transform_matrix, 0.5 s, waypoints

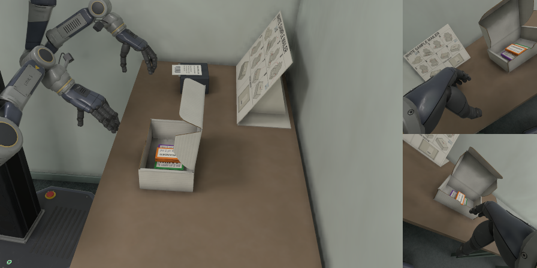R 339 -104 144, 13 -1 -99, 99 -2 13, 96, tips 15 -10 123, 21 99 126, 4 105 125, -13 104 122, -28 103 102. L 370 203 159, 8 -16 -98, -100 0 -9, 81, tips 15 0 124, 21 -95 127, 4 -97 125, -13 -97 121, -28 -92 108. Base. Camera 766 -1025 895, -10 78 -62, 99 16 4
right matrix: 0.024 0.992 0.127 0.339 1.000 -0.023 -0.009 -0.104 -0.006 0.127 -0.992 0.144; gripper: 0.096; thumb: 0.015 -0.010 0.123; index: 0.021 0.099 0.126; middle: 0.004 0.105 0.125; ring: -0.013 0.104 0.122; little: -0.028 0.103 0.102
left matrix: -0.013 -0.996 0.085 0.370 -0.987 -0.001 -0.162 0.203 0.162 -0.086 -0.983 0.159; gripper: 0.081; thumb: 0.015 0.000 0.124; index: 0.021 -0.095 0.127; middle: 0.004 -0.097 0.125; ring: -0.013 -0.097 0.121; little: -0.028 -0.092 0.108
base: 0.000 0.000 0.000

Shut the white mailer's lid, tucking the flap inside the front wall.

right matrix: -0.234 0.968 0.089 0.429 0.972 0.234 0.020 -0.139 -0.002 0.091 -0.996 0.210; index: 0.021 0.103 0.125; little: -0.028 0.103 0.103
left matrix: 0.128 -0.991 0.039 0.457 -0.966 -0.133 -0.224 0.126 0.227 -0.009 -0.974 0.150; gripper: 0.051; thumb: 0.015 -0.014 0.124; index: 0.021 -0.080 0.125; middle: 0.004 -0.079 0.125; ring: -0.013 -0.081 0.121; little: -0.028 -0.081 0.109
